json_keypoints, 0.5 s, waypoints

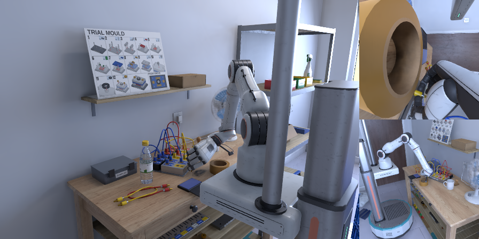R 544 -183 27, 71 33 -62, -43 90 -1, 3, tips 25 48 155, 26 83 157, 9 61 106, -14 57 94, -30 55 85. Base. Camera -328 838 641, 65 -71 -25, -74 -68 0
{"arm": {"points": [459.7, -222.8, 101.6, 549.4, -193.2, 26.7, 539.5, -172.6, 26.6], "thumb": [24.6, 48.0, 154.7], "index": [25.9, 83.0, 156.9], "middle": [8.9, 61.3, 105.6], "ring": [-13.7, 57.4, 94.0], "little": [-29.8, 55.4, 84.6]}, "base": [0.0, 0.0, 0.000]}

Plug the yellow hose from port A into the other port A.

{"arm": {"points": [459.7, -222.8, 101.6, 548.7, -191.9, 26.7, 540.1, -173.8, 26.5], "thumb": [25.5, 58.9, 149.7], "index": [27.7, 71.8, 150.7], "middle": [8.9, 60.3, 100.6], "ring": [-13.7, 57.4, 90.0], "little": [-28.9, 55.4, 80.2]}}
